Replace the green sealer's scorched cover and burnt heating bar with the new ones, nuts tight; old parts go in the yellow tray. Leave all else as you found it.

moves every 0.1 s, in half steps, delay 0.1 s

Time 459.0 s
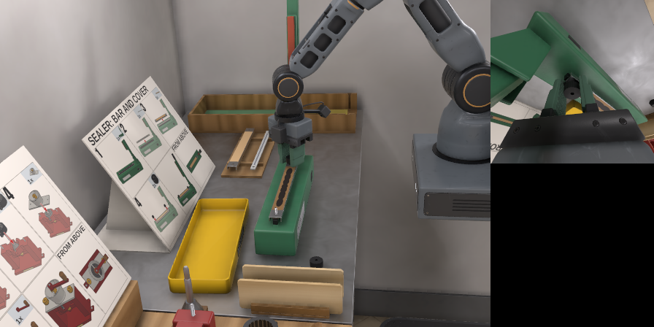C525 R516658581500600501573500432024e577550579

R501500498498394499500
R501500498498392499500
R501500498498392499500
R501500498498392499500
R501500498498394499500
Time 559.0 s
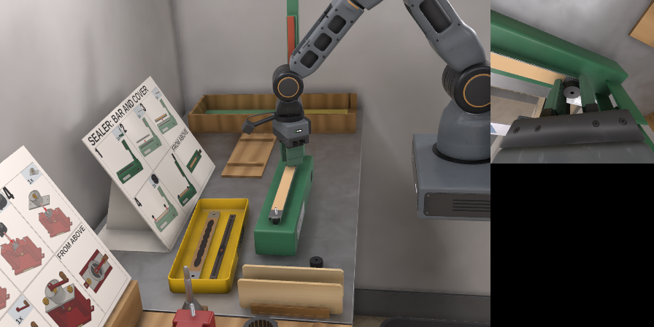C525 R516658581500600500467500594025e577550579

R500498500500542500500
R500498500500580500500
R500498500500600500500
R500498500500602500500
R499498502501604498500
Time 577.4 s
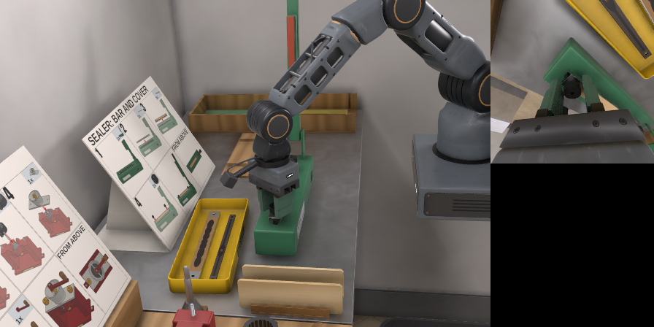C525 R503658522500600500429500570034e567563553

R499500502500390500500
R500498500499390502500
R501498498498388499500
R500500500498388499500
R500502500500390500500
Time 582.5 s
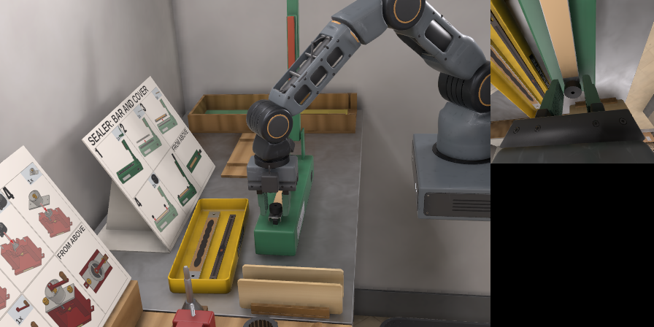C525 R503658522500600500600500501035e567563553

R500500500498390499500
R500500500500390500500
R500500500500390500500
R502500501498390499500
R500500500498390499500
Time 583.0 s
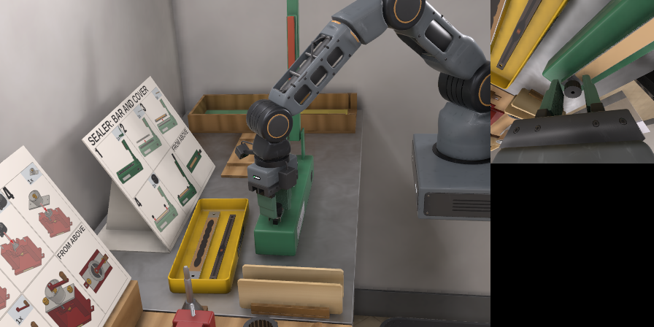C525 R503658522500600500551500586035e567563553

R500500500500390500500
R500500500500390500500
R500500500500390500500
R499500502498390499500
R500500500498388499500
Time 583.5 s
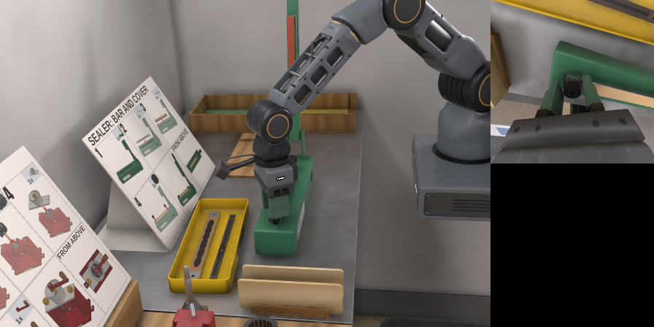C525 R503657522500600500463500593035e567563553

R500500500500390500500
R500500500499390502500
R500500500498390499500
R500498500500390500500
R500500500500390500500
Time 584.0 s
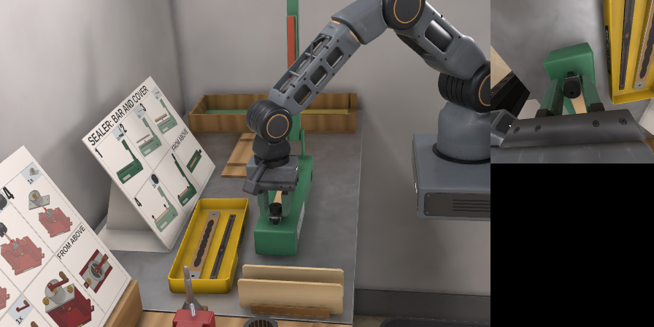C525 R503658522500600500401500517035e567563553

R502500501500390500500
R500500500498390499500
R500500500498392499500
R500500500500426500500
R499500502500470500500
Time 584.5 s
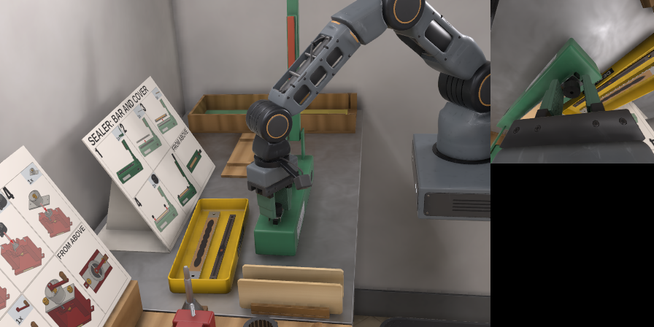C525 R503658522500600500434500424035e567563553

hold
R500500500500500500465
hold
hold
hold
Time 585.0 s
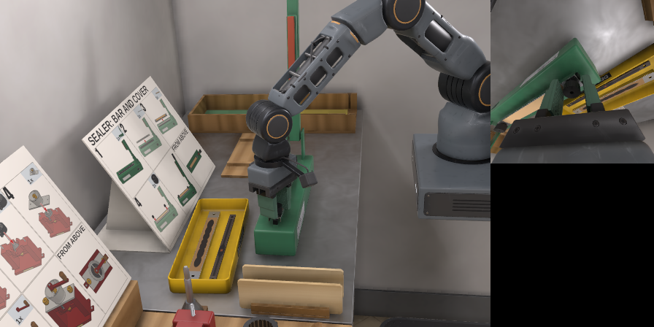C525 R503658522500600500437500423032e567563553

hold
hold
R500500500499504502500
R500500500499538502500
R500500500500580500500
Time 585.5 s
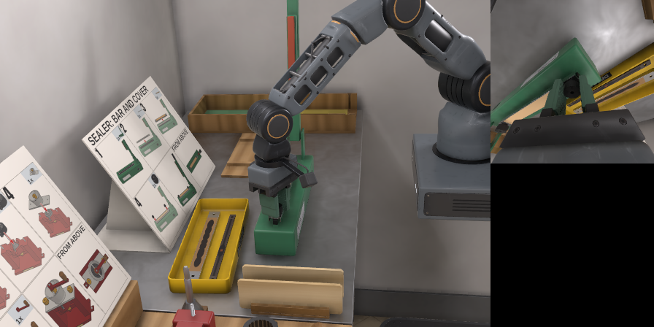C525 R503658522500600500433500425025e567563553

R500498500500604500500
R500498500500610500500
R500498500500610500500
R500498500500610500500
R500498500503610499500
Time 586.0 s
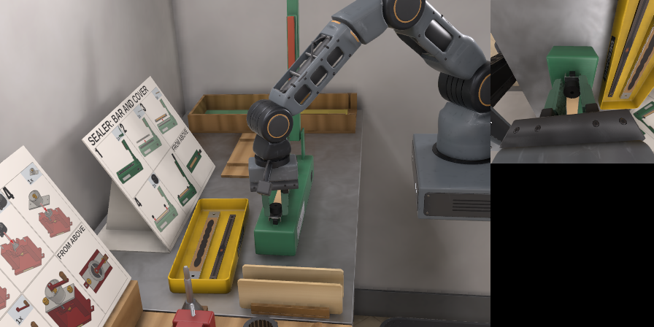C525 R503658522500600500401500512025e567563553

R498498499503610499500
R498498499500610500500
R498498499500610500500
R498498499502610501500
R498498499502610501500
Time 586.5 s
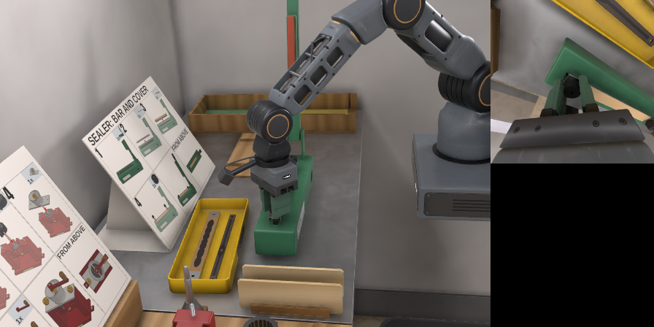C525 R503658522500600500458500591025e567563553

R498498499502610501500
R498498499502610501500
R498498499502610501500
R497498501502612501500
R497498501502610501500
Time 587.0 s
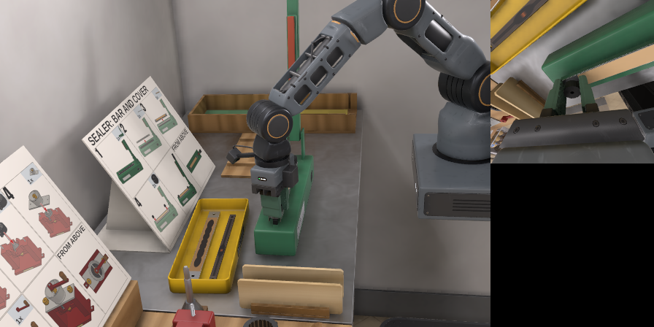C525 R503658522500600500556500583025e567563553

R499498502502610501500
R499498502502612501500
R499498502503612499500
R500498500503610499500
R500498500500610500500
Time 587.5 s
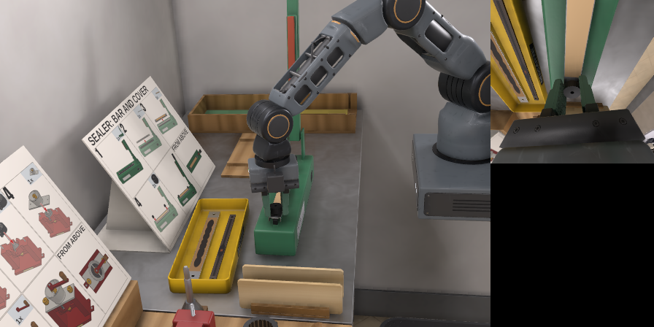C525 R503658522500600500600500496025e567563553

R500498500500612500500
R500498500500608500500
R499498502500574500500
R499498502500530500500
hold
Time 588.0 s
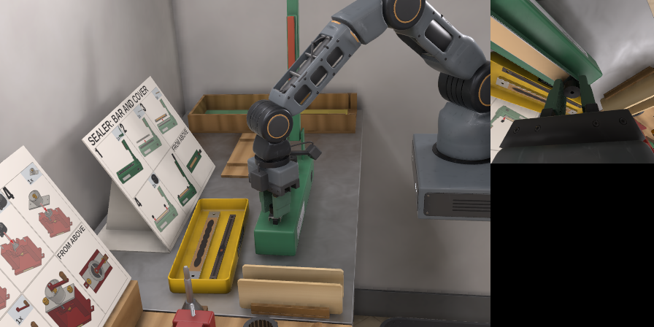C525 R503658522500600500563500423025e567563553

hold
R500498500500500500510
R500498500500500500509
hold
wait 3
R500500500501482498500
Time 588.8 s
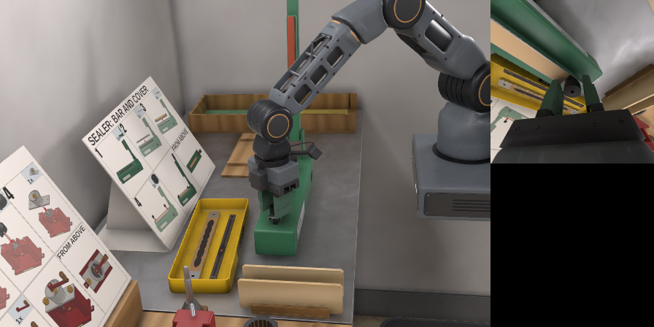C525 R503657522500600500563500422034e567563553

R500500500500440500500
R500500500500406500500
R502500501500392500500
R500500500500390500500
R500500500498390499500
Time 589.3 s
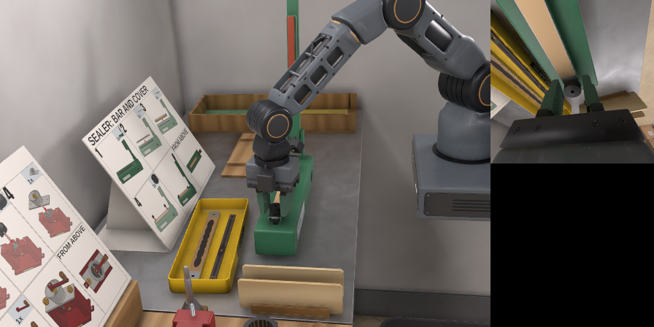C525 R503657522500600500596500471034e567563553

R500500500498390499500
R499500502498390499500
R499500502500390500500
R500500500500390500500
R500500500498390499500
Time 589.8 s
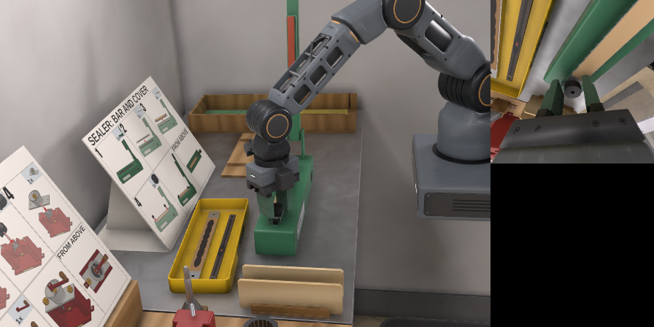C525 R503657522500600500575500566034e567563553

R500500500498390499500
R500500500500388500500
R500500500500390500500
R500500500498390499500
R500500500498390499500
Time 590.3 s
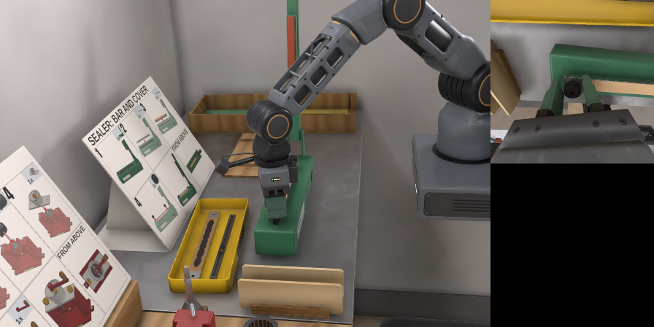C525 R503658522500600500473500596034e567563553

R502500501499390502500
R502498501499390502500
R500498500500388500500
R500500500500390500500
R500502500498390499500
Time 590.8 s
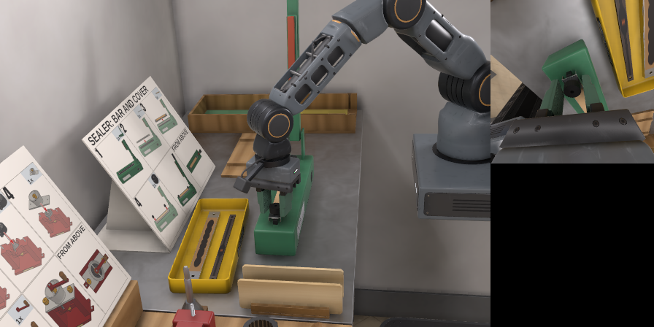C525 R503657522500600500407500536034e568563553

R500500500498390499500
R499500502500390500500
R500500500500388500500
R500500500500406500500
R500500500500448500500
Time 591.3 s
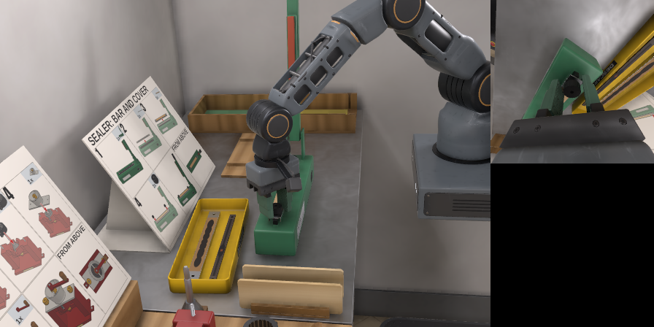C525 R503658522500600500421500439034e567563553

hold
hold
R500498500500500500466
hold
hold
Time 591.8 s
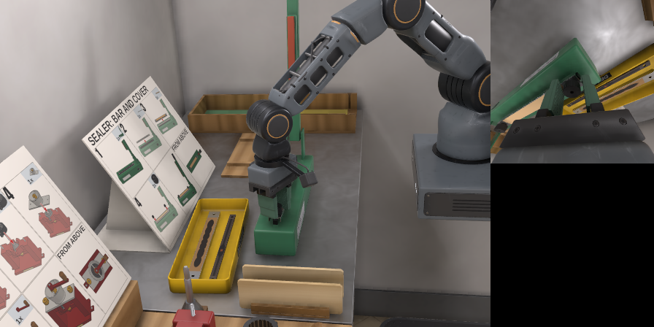C525 R503657522500600500437500422034e567563553

hold
hold
hold
R500500500500518500500
R500500500500558500500
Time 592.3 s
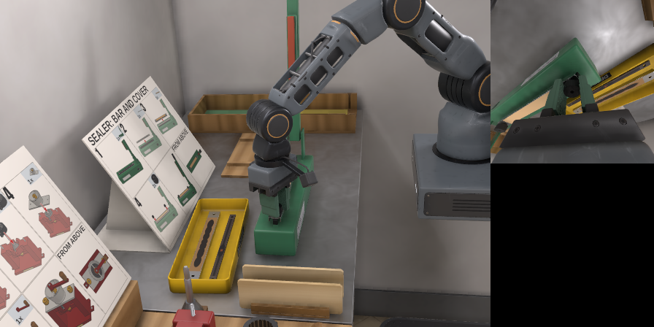C525 R503657522500600500436500423024e567563553

R500500500500590500500
R500500500500602500500
R500500500502606501500
R500500500502606501500
R500500500502604501500
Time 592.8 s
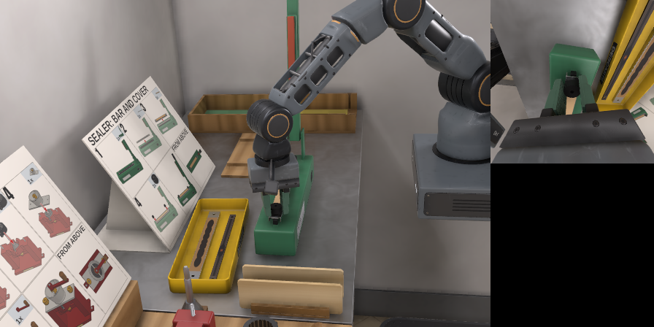C525 R503657522500600500400500498024e567563553

R500500500500606500500
R500500500501606498500
R498500499501606498500
R498500499501606498500
R498500499502606501500
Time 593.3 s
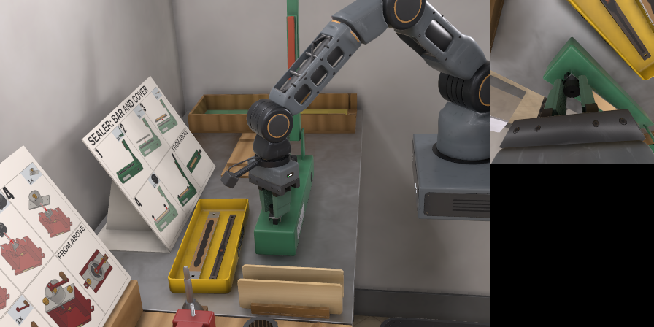C525 R503657522500600500442500582024e567563553

R498500499502606501500
R498500499500606500500
R498500499500606500500
R498500499502606501500
R500500500503606499500
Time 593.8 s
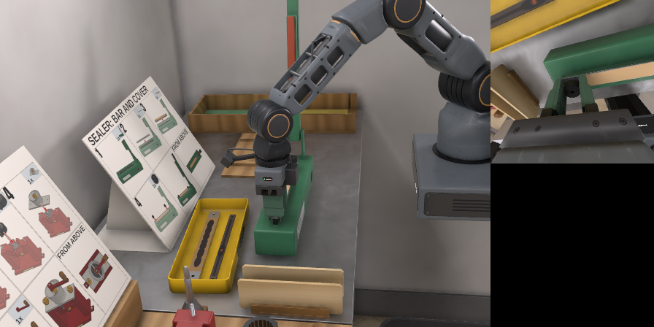C525 R503657522500600500536500593024e567563553

R499500502503606499500
R499500502503606499500
R499500502503606499500
R499500502503606499500
R500500500503606499500
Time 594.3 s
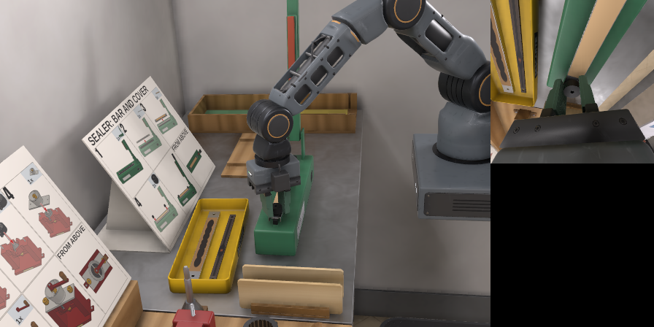C525 R503658522500600500598500522024e567563553

R500500500501602498500
R500500500500592500500
R500500500500582500500
R500500500500570500500
R500500500501556498500
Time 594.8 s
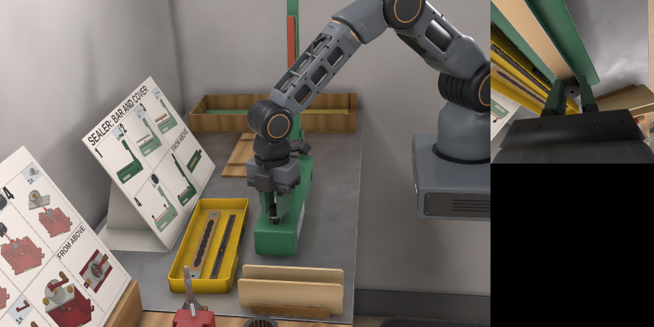C525 R503658522500600500582500442024e567563553

R500500500501540498500
R499500502500528500500
R499500502500516500500
hold
hold
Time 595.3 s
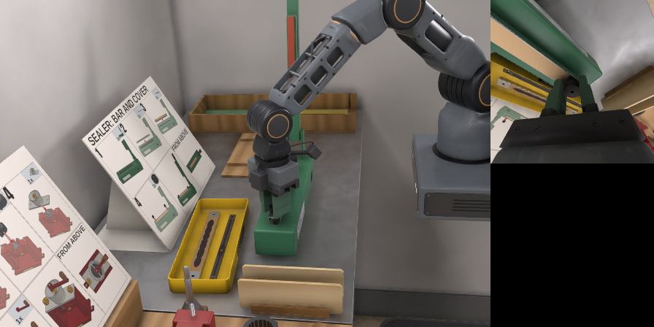C525 R503658522500600500564500423024e567563553

R500500500500502500516
hold
hold
hold
hold
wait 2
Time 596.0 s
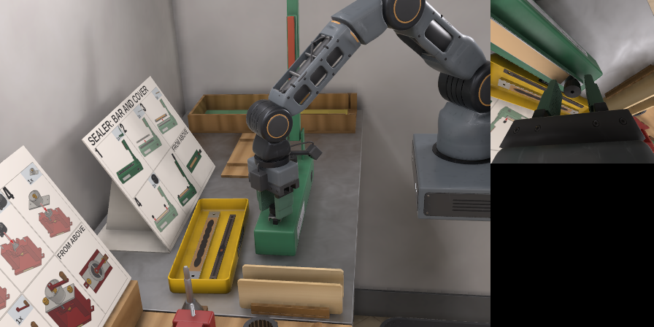C525 R503658522500600500563500422040e567563553

hold
R500492500
R500484500
R500480500
R501478503500500500540
R503468512500500500540
R507456527500500500540
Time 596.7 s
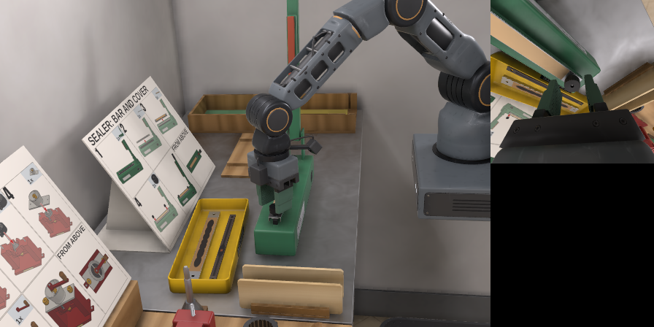C525 R503654522500600500563500422040e569561554

R514440548500500500540
R520428564500500500539
R524420570500498500500
R523420572
R520430564
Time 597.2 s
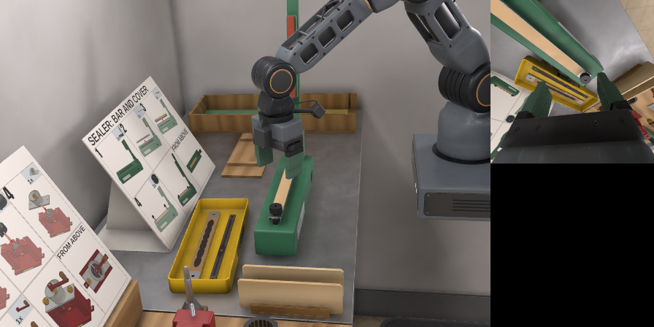C525 R508635537499600500564500423086e581549564

R518442554
R513456541501498498500
R507470527
R502484514
hold
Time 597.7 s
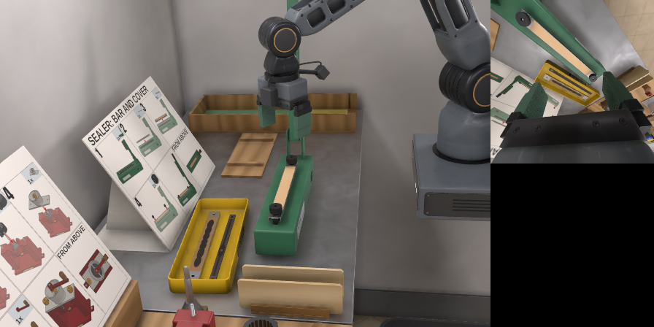C525 R511623548500600500564500423093e588545569

hold
hold
hold
hold
hold
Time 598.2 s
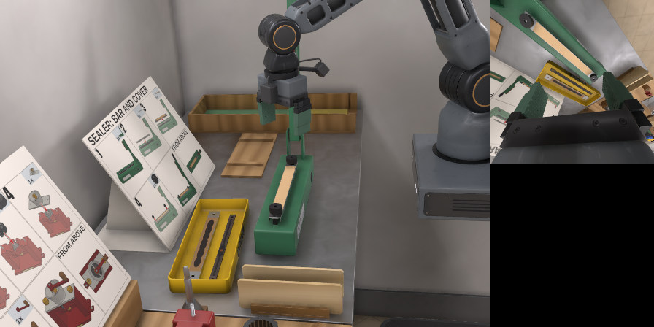C525 R511622548500600500564500423093e588545569

hold
hold
hold
hold
hold
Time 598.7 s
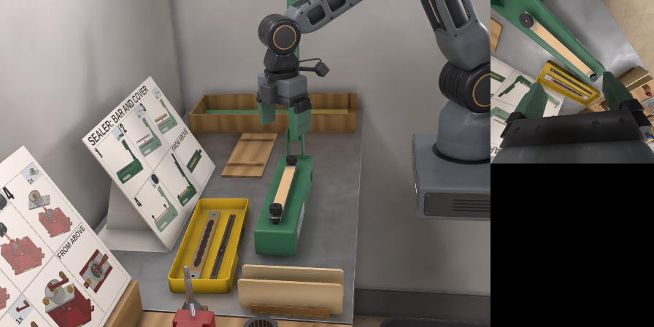C525 R511622548500600500564500423093e588545569

done
